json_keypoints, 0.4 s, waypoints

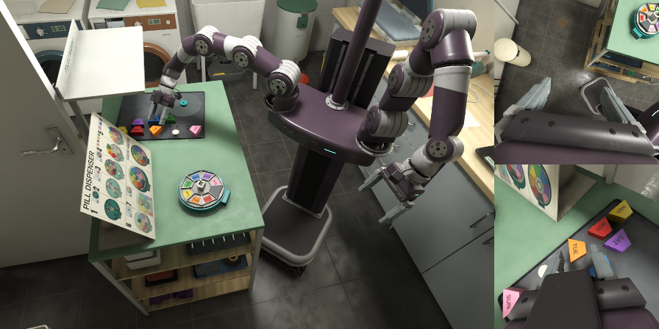R 281 -674 65, 71 7 -70, 9 -100 -1, 52. L 349 258 308, 33 -28 -90, -64 -77 1, 94. Base. Camera 912 164 1009, -54 -30 -79, -54 84 4
{"right": {"points": [196.4, -682.0, 149.4, 278.2, -637.8, 65.3, 284.7, -709.9, 64.9]}, "left": {"points": [309.7, 292.3, 416.3, 312.9, 214.3, 308.8, 385.5, 302.2, 307.7]}, "base": [0.0, 0.0, 0.000]}

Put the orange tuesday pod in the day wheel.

{"right": {"points": [221.3, -680.5, 131.4, 303.1, -636.4, 47.2, 309.5, -708.5, 46.9]}, "left": {"points": [310.0, 292.2, 416.2, 313.2, 214.1, 308.8, 385.8, 302.0, 307.6]}, "base": [0.4, 0.3, 0.000]}
